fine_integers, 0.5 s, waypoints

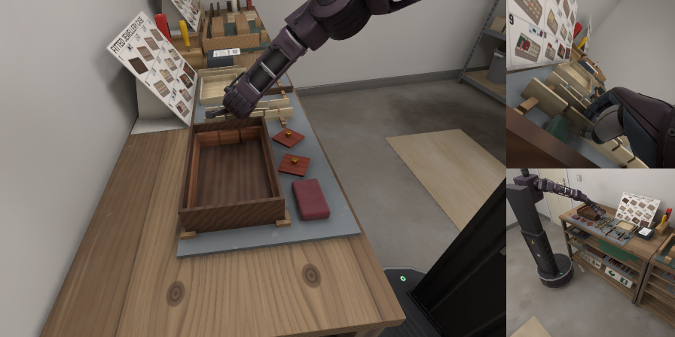R 396 -609 908, -11 -36 -93, -29 -88 38, 13, tips 12 26 105, 20 52 105, 6 52 105, -8 34 55, -18 33 50. Base. Camera 576 60 1319, -22 -70 -68, -93 36 -7
39621,-60904,90755,27226,-4419,-790,1347,1237,2638,10473,1956,5248,10538,551,5242,10512,-824,3387,5514,-1827,3305,4952,0,0,0

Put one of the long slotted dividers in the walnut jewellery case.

39597,-60865,90864,27225,-4419,-791,0,1235,3459,10483,1963,4499,10553,553,4535,10524,-824,3389,5477,-1744,3319,4938,5,-4,0
